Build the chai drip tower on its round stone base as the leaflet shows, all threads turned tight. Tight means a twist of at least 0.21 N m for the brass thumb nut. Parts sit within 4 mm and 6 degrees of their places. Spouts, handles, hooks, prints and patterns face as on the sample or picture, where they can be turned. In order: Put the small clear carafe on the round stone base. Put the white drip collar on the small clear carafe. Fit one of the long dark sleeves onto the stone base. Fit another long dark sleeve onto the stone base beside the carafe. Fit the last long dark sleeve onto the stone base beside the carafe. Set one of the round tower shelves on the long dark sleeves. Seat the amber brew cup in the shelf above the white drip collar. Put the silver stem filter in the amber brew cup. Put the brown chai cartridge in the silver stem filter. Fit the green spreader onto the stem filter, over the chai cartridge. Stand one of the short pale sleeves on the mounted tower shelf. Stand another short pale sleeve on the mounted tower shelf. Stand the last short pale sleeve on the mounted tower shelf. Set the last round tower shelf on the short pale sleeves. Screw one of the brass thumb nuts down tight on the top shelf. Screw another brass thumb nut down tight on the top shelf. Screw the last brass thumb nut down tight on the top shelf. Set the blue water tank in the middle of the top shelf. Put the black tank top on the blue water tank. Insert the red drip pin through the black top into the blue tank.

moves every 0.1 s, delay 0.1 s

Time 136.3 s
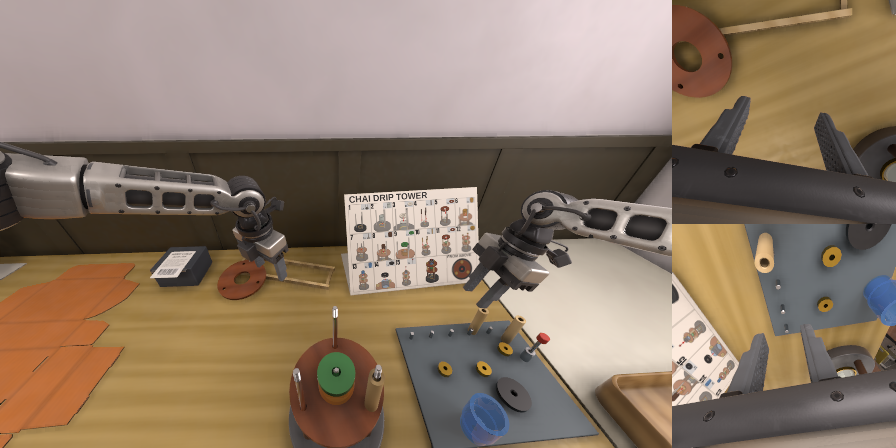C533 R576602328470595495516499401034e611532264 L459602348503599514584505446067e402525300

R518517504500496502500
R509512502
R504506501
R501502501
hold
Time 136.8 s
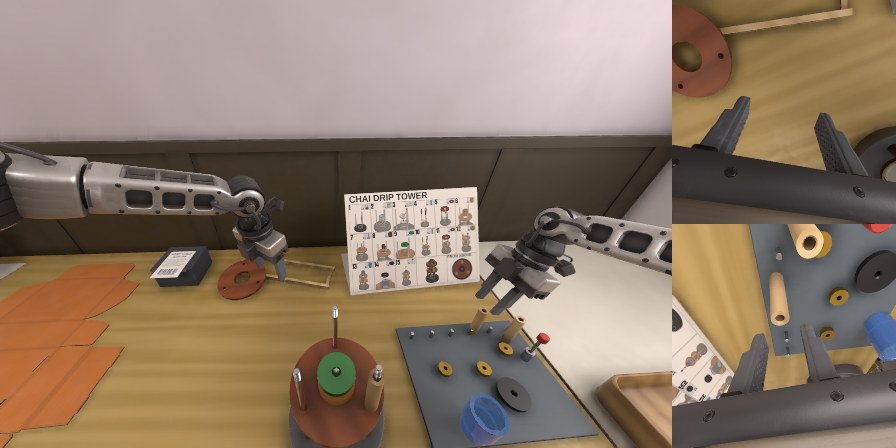C533 R585611330467594493521500402034e610539266 L459602348503599514584505446067e402525300

hold
R500504500
R500509500
R500516500
R500521500
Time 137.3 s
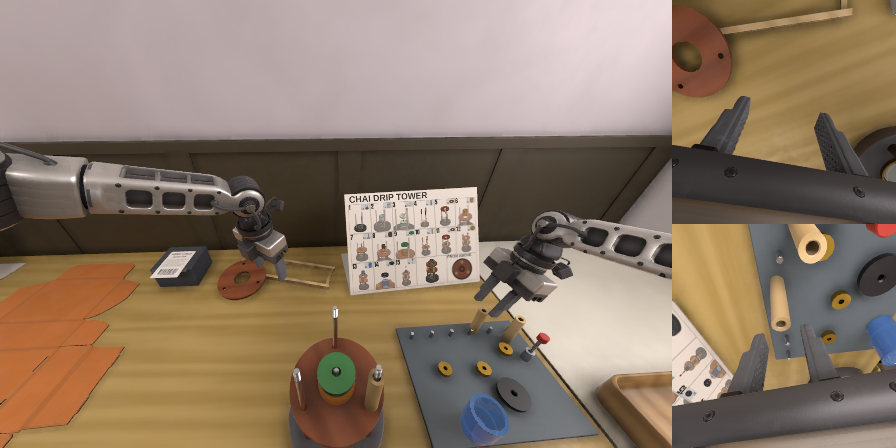C533 R585614331467594493521500402034e610540266 L459602348503599514584505446067e402525300

R500523500e495509505
R500520501
R500515500
R499509500
R500504500
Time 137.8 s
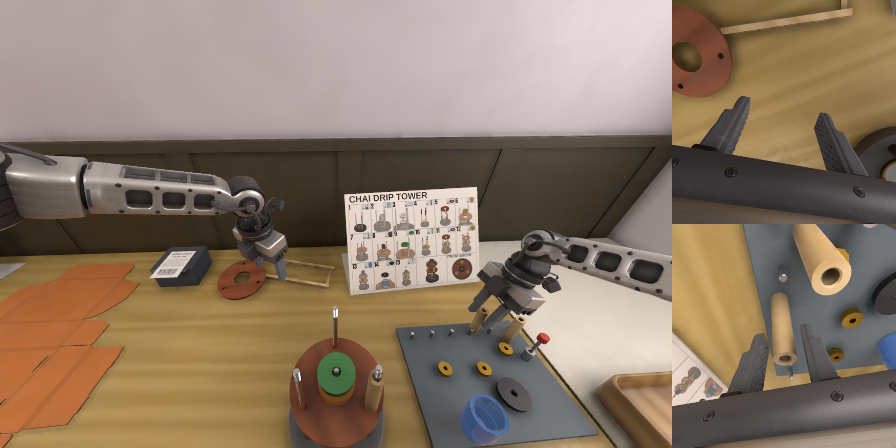C533 R585624331467594493521500402034e608545268 L459602348503599514584505446067e402525300

hold
hold
R500500500500499500478
hold
hold
hold
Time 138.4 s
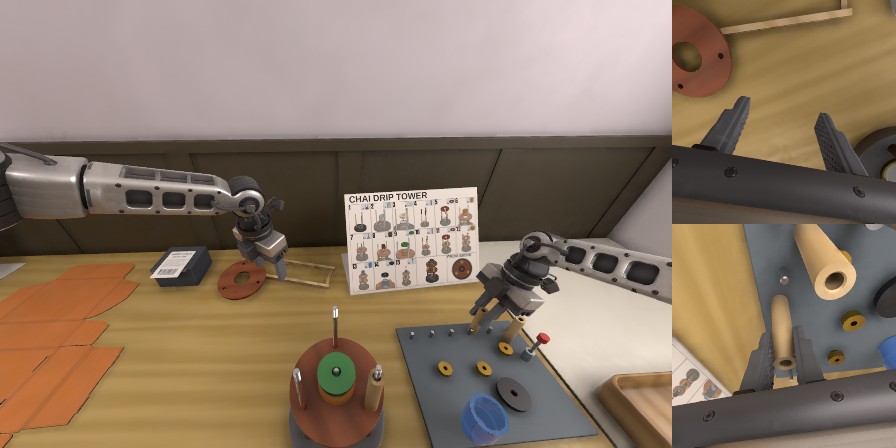C533 R585624331467594492522500402019e607545268 L459602348503599514584505446067e402525300

hold
R500500500500500500492
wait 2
R500494500
R500488500
R500481500
R500477499
R494477497
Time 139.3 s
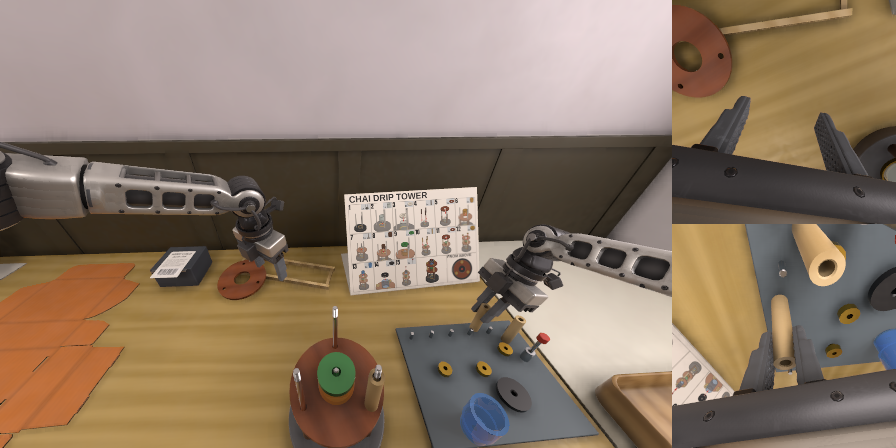C533 R585618331467594493522500402019e609541267 L459602348503599514584505446067e402525300

R487479493
R476477488500499500500
R468473484500498501500
R462472481e505481493
R460472479500498500500e502480496
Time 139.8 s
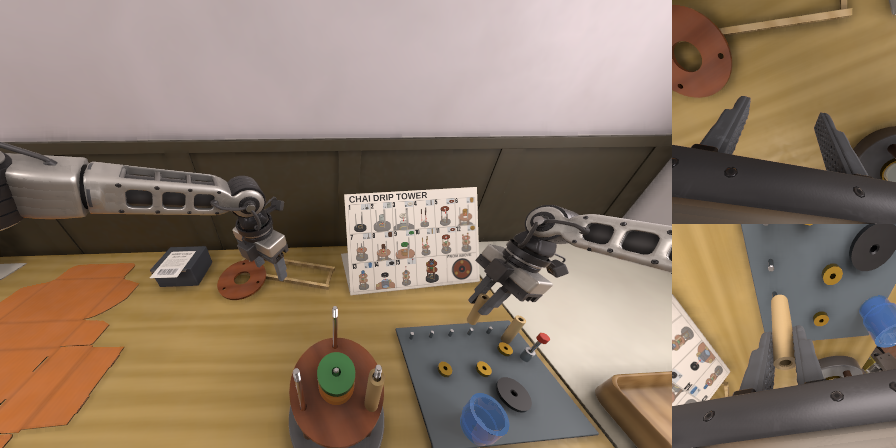C533 R575606326467594492524500403019e612535263 L459602348503599514584505446067e402525300

R459473478499498500500
R458473479499498501500
R458473479500498501500
R458474479500498500500
R457474479500498500500
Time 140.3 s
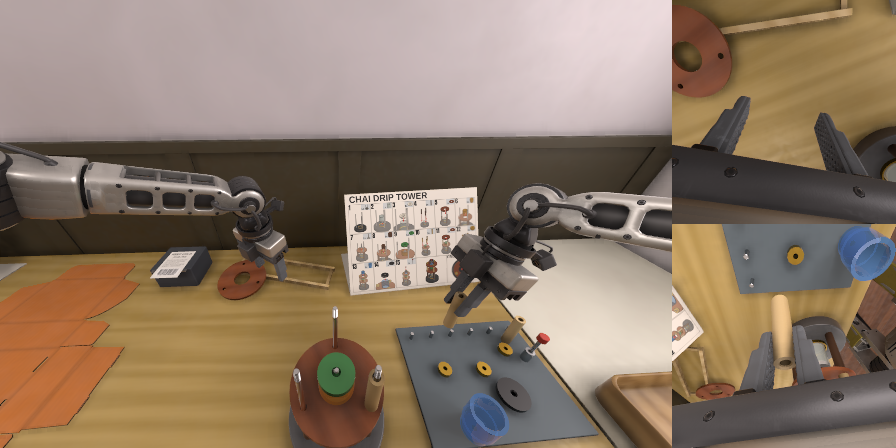C533 R552591314467594491527500404019e612526262 L459602348503599514584505446067e403525300

R457474479500498501500e488481508
R458474478499497501500
R459474478
R459474479500498500500
R459475480500498500500
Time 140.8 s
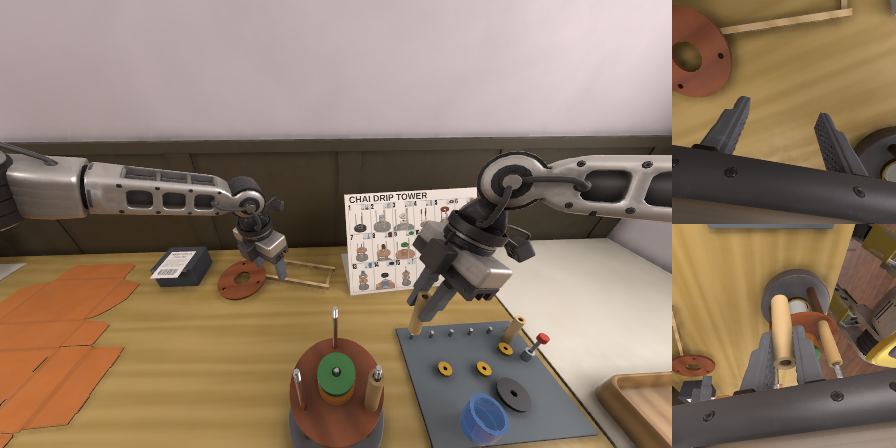C533 R527575301468594489531500405019e603514268 L459602348503599514584505446067e403525300

R460476480500498500500e476480511
R461477480500498501500e475479509
R462478481500498501500
R464479482500498500500
R466481483500498500500
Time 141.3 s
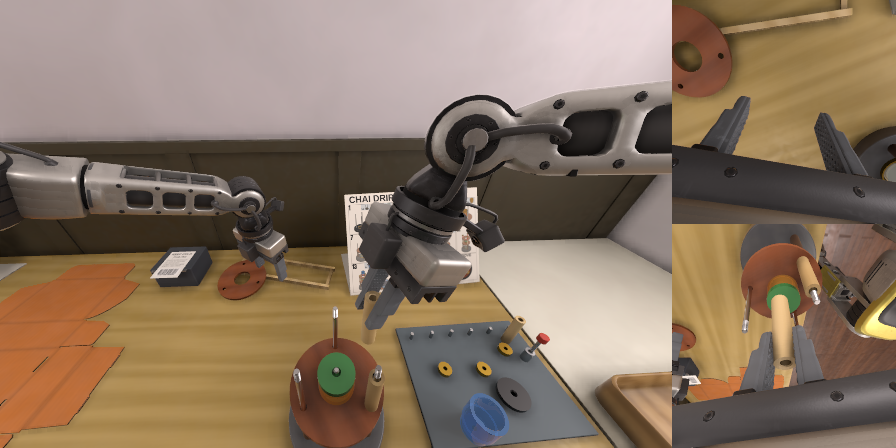C533 R507564291468594488534500406019e592505272 L459602348503599514584505446067e403525300

R467482484
R470484485500499501500
R473487486
R480493490500499500500
R487498494
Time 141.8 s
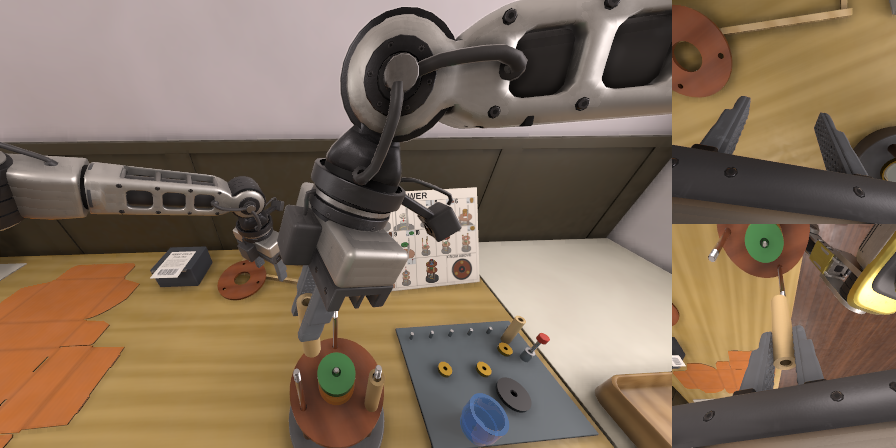C533 R490555282468594488537500407019e578498275 L459602348503599514584505446067e403525300

R494501497
hold
hold
hold
R500505500
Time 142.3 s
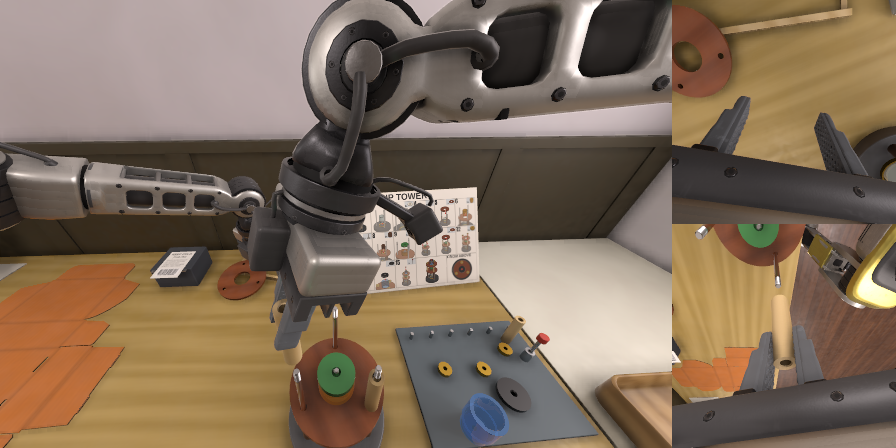C533 R486554280468594487537500407019e574497276 L459602348503599514584505446067e403525300

R500511500e499502501
R500516500e499503502
R500518500e499505503
R500516500e499505504
R500513500e499504503
